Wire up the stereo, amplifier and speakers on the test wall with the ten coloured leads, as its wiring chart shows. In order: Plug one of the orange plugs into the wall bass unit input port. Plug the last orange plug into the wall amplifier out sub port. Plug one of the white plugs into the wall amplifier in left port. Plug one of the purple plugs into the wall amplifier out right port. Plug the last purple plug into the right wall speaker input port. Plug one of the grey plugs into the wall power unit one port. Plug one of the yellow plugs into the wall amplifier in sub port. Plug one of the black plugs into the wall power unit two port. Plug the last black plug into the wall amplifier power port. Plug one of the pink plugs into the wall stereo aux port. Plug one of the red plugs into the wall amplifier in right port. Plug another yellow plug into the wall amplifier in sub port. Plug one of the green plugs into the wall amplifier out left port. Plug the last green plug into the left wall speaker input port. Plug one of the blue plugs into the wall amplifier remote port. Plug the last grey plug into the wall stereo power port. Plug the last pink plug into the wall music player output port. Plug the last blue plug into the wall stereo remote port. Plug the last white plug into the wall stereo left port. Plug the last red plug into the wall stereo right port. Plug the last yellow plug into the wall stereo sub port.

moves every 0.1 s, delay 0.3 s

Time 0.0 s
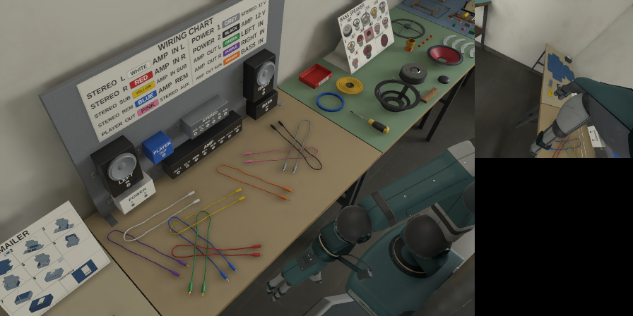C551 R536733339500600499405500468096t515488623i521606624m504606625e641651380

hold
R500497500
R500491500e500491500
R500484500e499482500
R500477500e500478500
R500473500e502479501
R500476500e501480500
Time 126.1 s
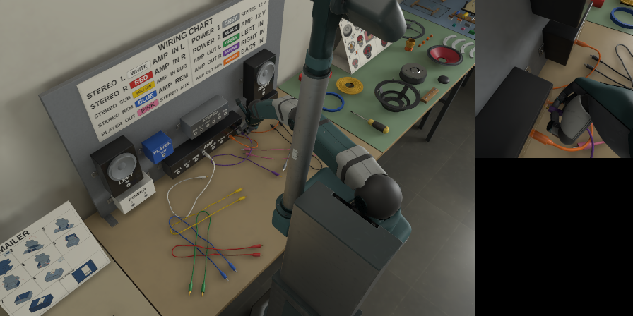C551 R501823550436576495559554559000t513537604i519556607m506545563e552719467

R499499501t505514493i503485491
R499499501t501505498i501494498
R499499501t499499500i500501500
Rt499497500i499503499
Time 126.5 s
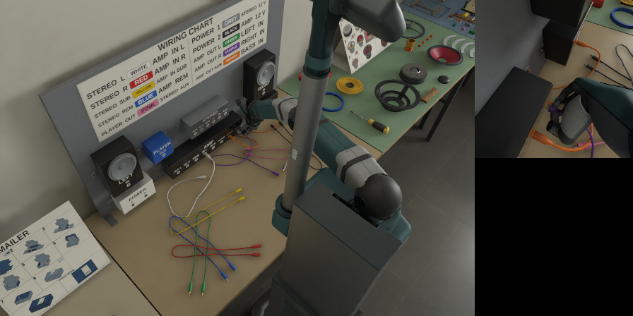C551 R501823550435576495559554560000t514536604i519556607m506545563e552719467

Rt500496499i500503499
hold
hold
Rt502500501i500502500m500499504
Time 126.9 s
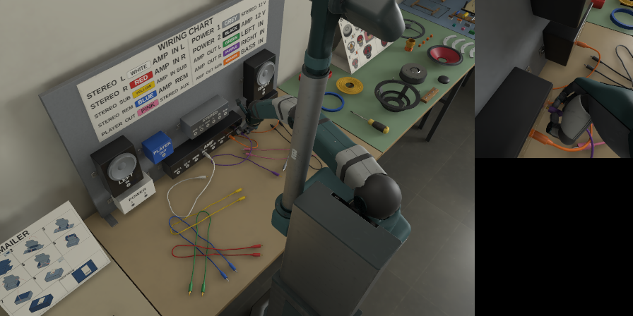C551 R501823550435576495559554560003t513534605i518559608m506545563e552718467

R501500499t503500501m500500506
R504500496t503500501i499502500m500500506
R507500492t502500501m500500506
R509500490t502500501m500499505
R508499490m500499504
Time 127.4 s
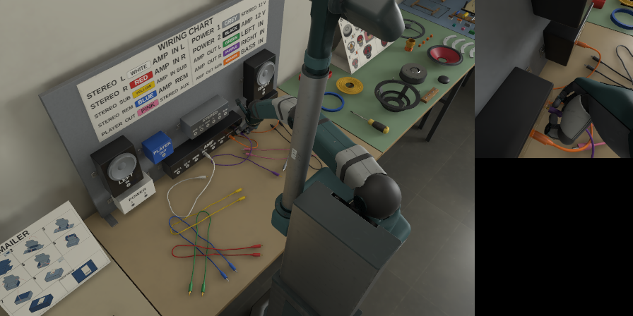C551 R501823550436576495559554560006t515532605i518561607m506545566e552718467

R505499494
hold
hold
Rt500505500i500495500
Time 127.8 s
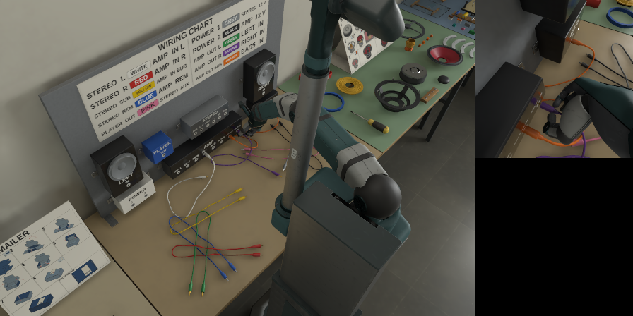C551 R505823546436576495559554560006t517532606i518562608m506544573e553712468

hold
Ri501495500
Ri501495500
Ri501495500
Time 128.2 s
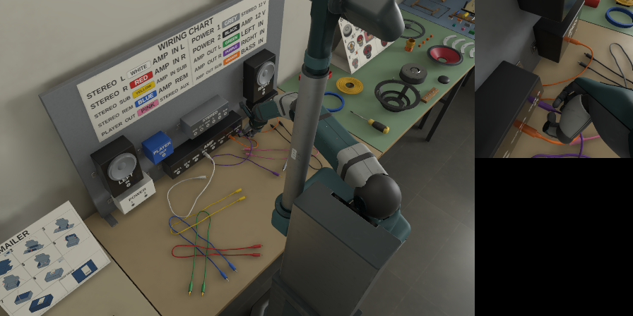C551 R505823546436576495559554560003t517534606i518560608m506544574e553711468

Rt500499500i499500500
Rt501504497i501495496m500500499
Rt501511493i502489492m500500497
Rt502516489i503484489
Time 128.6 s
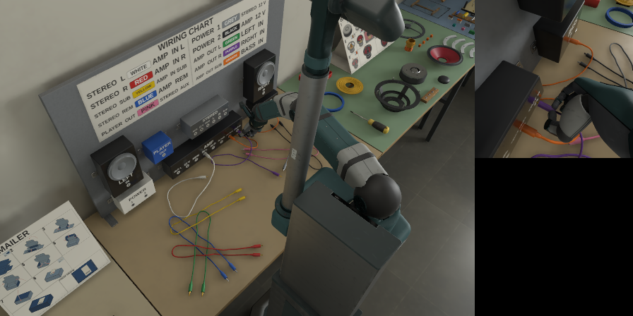C551 R505823546436576495559554560000t517536607i519555608m506544574e553711468

Rt502517490i503483489m500500497
Rt502517489i502482487m500500497
R498498502t502517490i503482488m500500497
R496499504m500500497
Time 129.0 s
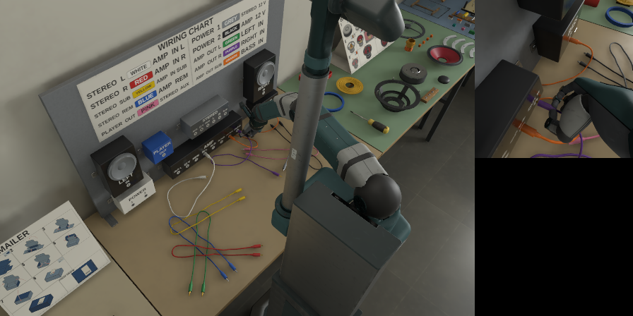C551 R505824545436577495559554560000t518538604i520554607m506544571e553711468

R495499505t503517490m500500497
R494498506
R494498506m500500497
R493499507
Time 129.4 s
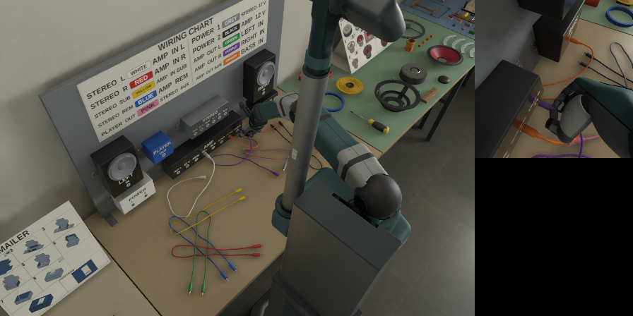C551 R505824546436576495559554560000t516539604i519553607m507544567e553712468

R492498507
R491496507m500501498
R491495507
R491494508
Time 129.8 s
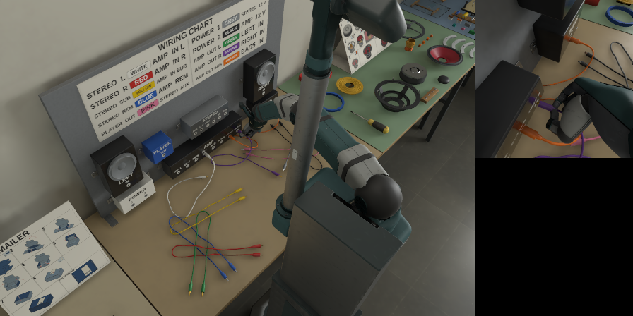C551 R505824546436576495560554559000t515539604i519553607m507544564e553714468

R491494510
R492495511
R492496511
R492497510
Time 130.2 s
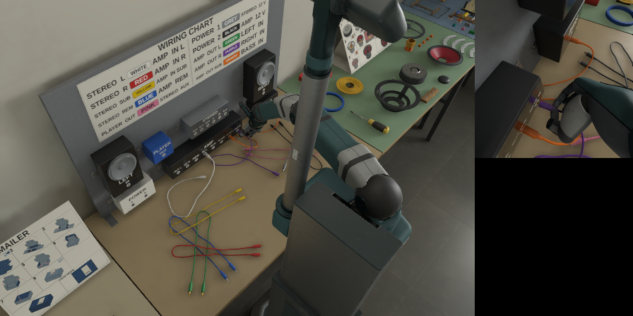C551 R505824546436576495560554559000t515539604i519554607m507545563e553714468

R491496510
R490496509
hold
R490495509
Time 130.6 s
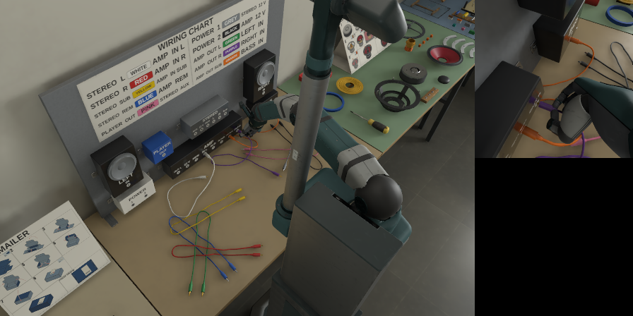C551 R505824546436576495560554559000t515539604i519553607m507545563e553714468

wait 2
R494496504
R497497500
R496498502
R494497505
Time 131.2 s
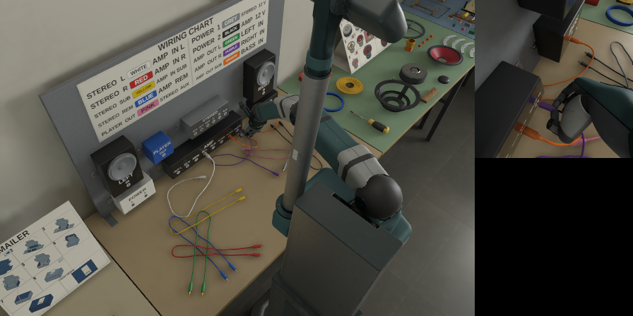C551 R505824546436576495560554559000t515539604i519553607m507545563e553714468

R493496506
R491496506
R491495507
R492494509
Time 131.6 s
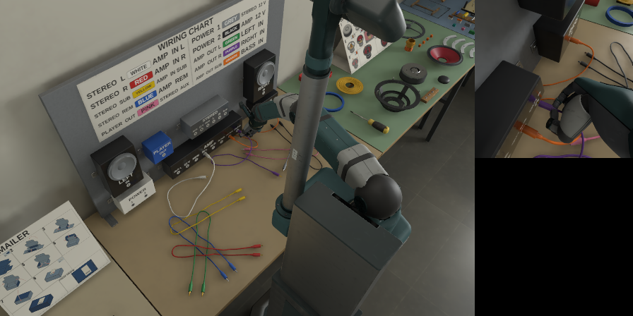C551 R505824546436576495560554559000t516539604i519554607m507545563e553713468

R493495511
R493496511
R492497511
R491498511
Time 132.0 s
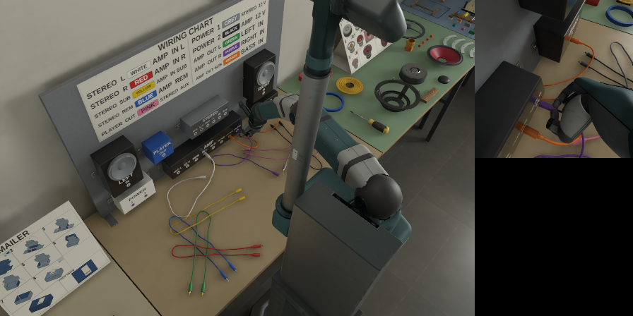C551 R505824546436576495560554559000t515539604i519554607m507545563e552714468

R490498509
R489497508
R489495509
R490495509
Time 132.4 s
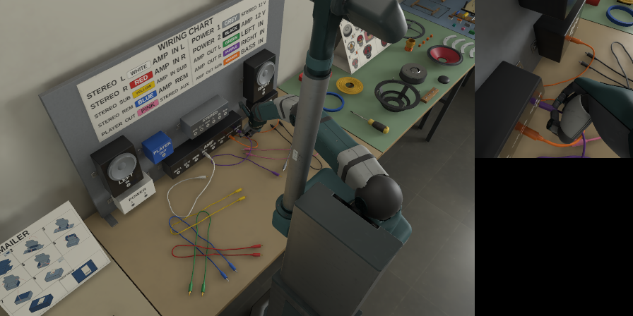C551 R505824547436576495560554559000t515539604i519553607m507545563e553715468

hold
R491495510
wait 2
R494496504
R497497500
R496497502
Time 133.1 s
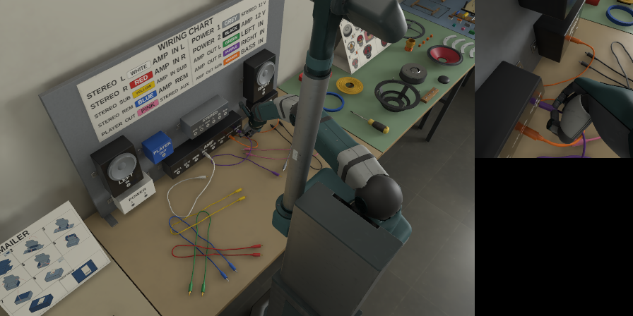C551 R504824546436576495560554559000t515539604i519553607m507545563e553715468

R495496505
R494495507
R494495509
R494496510
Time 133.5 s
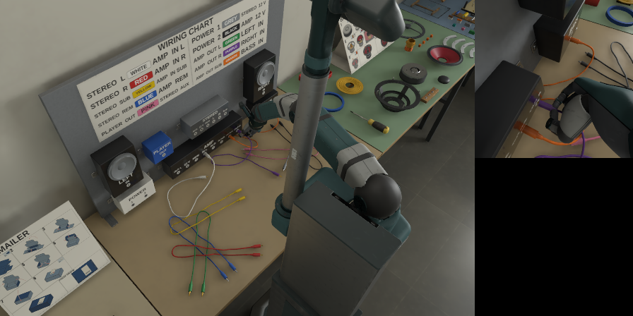C551 R505824546436576495560554559000t516539604i519553607m507545563e552713468

R493497511
R491498510
R490498509
R488496508
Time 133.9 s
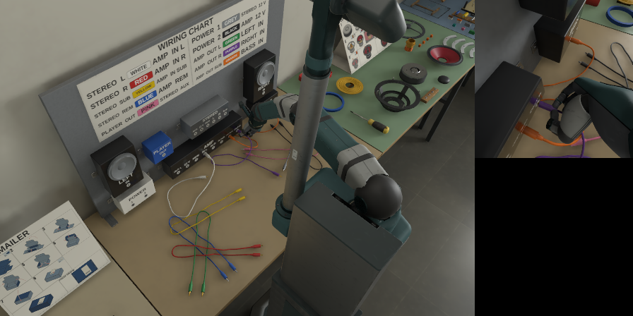C551 R505824546436577495560554559000t515539604i519553607m507545563e553714468

R487495508
R488493509
R490492509
R493494509
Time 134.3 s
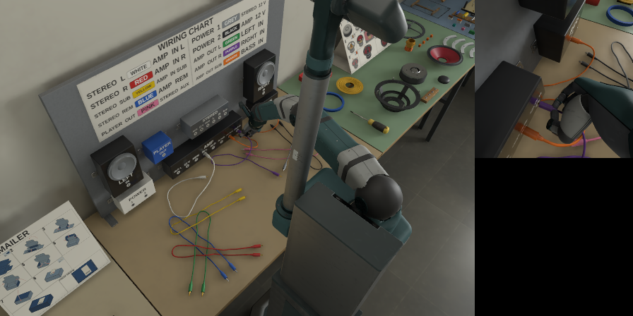C551 R504824546436576495560554559000t515539604i519553607m507545562e553715468

R493496509
hold
hold
R496497504t505516491i504484489
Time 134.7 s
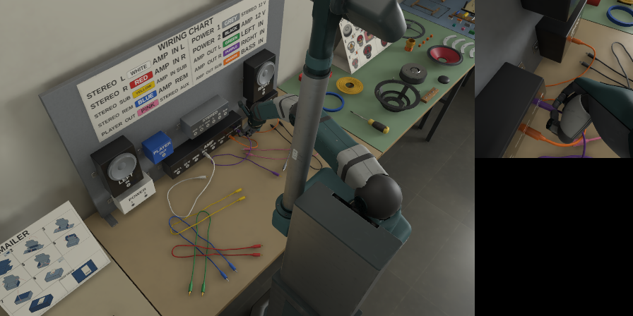C551 R504824547436576495560555559000t515539604i519553607m507545562e552715468

R500498500t504514493i503485491
R501499499t504513494i503486492
Rt503512494i503487492
Ri503487492
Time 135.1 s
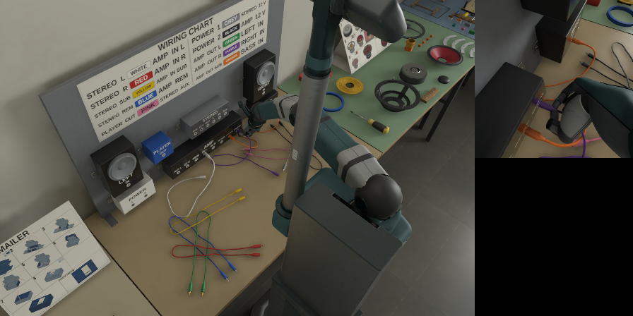C551 R504824547435576495560554559000t516539604i519553607m507545562e552714468

Rt503512494i503488492
R500499501t502507497i502493495m500500502
Rt501498501i500504498m500499507
Rt501492502i499511500m500500508
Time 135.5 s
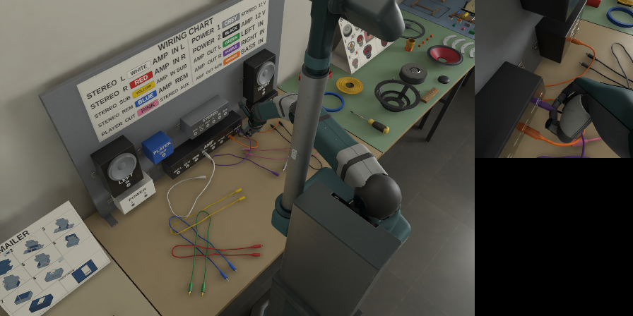C551 R504824547436576495559554560000t517538605i519553608m507545562e552713468

R499499500t500490502i498511500m500500506
Rt501491502i498509501m500500506
Rt500497499i499503500
Rt500500499
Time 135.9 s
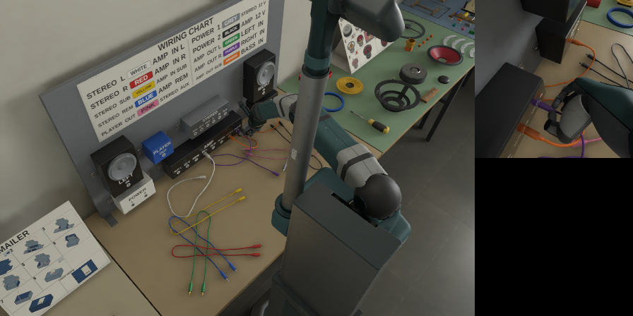C551 R504823547436576495559554560004t517533607i519560607m507544570e553713468

hold
R503496500
R507492500500501500500
R510488501
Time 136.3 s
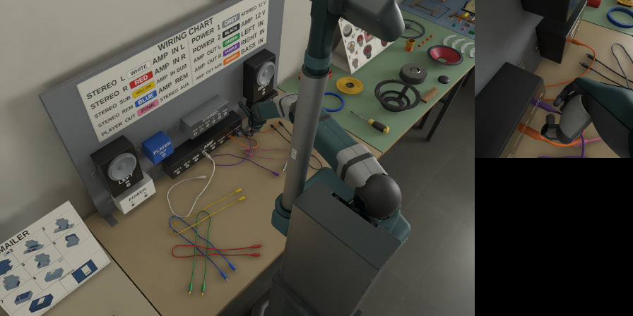C551 R504824547436576495559554560011t518528607i517566608m507544574e553713468

R512486501500502500500
R512486501
R510488501500501500500
R506493500500501500500
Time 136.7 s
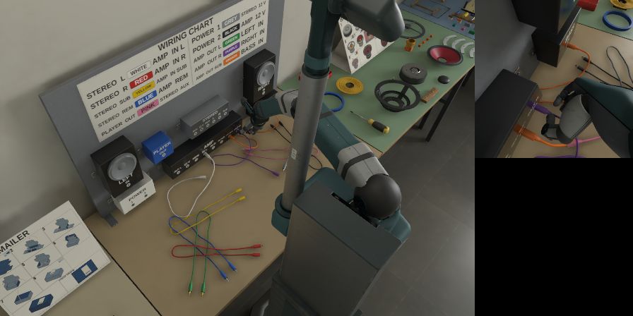C551 R507820547436576496560554559011t518529607i517566608m507544574e554709468

hold
hold
hold
R508496493
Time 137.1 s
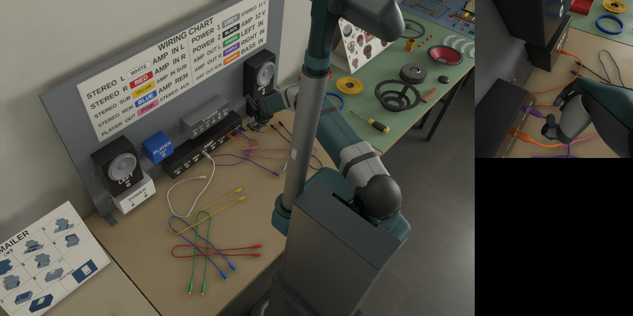C551 R511816547436576497561554558011t518529607i517566608m507544574e555703469

R516491485500501500500
R521488478500502500500
R524487475499502500500
R525487475499502500500
R524488476500502500500
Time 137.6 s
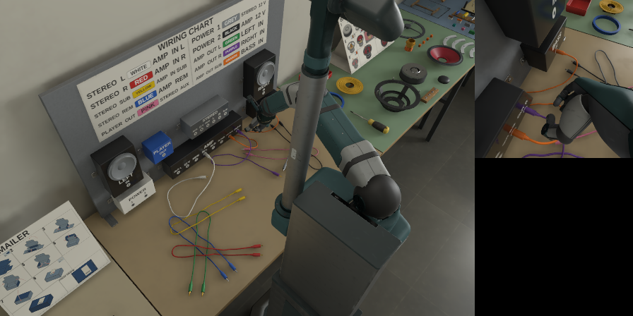C551 R514814544436576498562554558011t518529607i517566608m507544574e557697468

R521489478500502500500
R517491482499502500500
R509495490
hold
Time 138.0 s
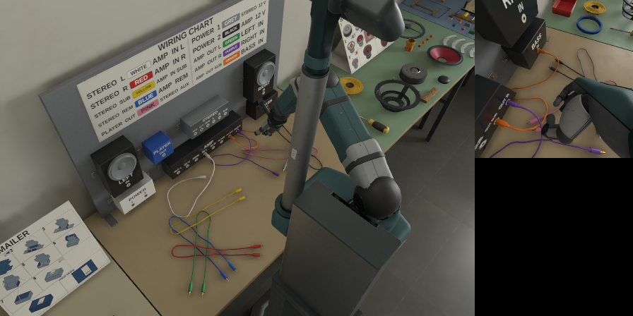C551 R525808534435576500564553556011t518529607i517566608m507544574e561683466

R500500500
hold
B499500500
B493500500
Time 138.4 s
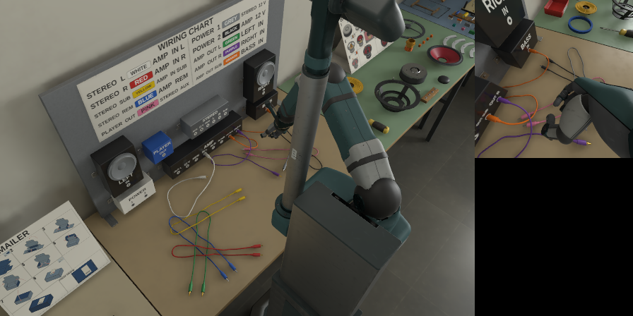C551 R529806529436576501565554554011t518529607i517566608m507544574e563678464

B481500501
B467500502
B455500503
B446500503
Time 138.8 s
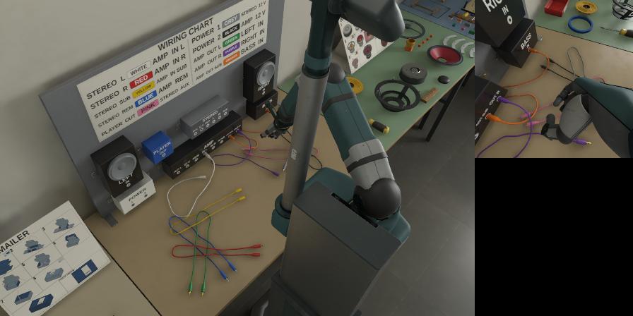C551 R529806528436576501565554554011t518529607i517566608m507544574e562678463

B441500503
B441500503
B443500503
B448500503
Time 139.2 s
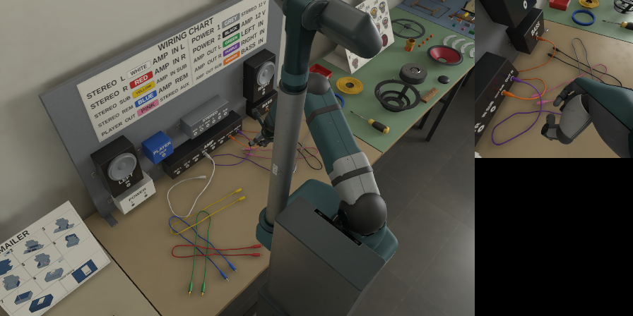C551 R515806515436577501564554554011t518529607i517566608m507544574e548678450

B456500503
B468500502
B481500501
hold
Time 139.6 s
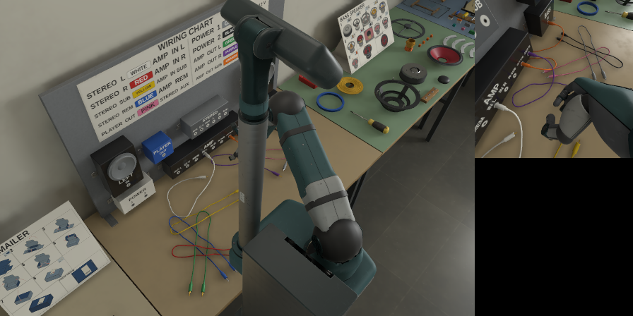C551 R496806497436577500564554555011t518529607i517566608m507544574e530678433

hold
hold
hold
hold
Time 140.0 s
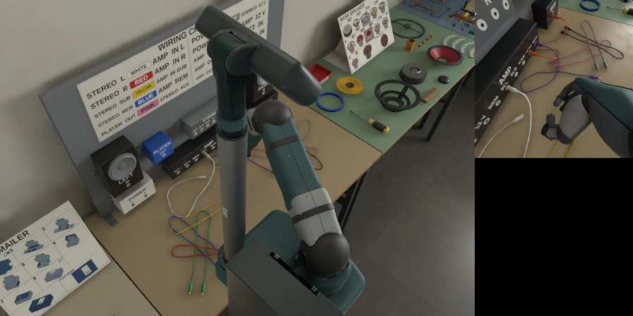C551 R488806490436577500564554555011t518529607i517566608m507544574e523678426

hold
hold
hold
hold
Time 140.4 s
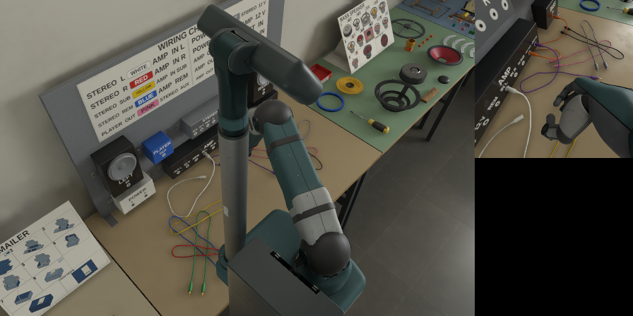C551 R488806490436577500564554555011t518529607i517566608m507544574e523678426

R511501500504497499500
R523502501507494498500
R531502502510493497500
R537502502513491496500
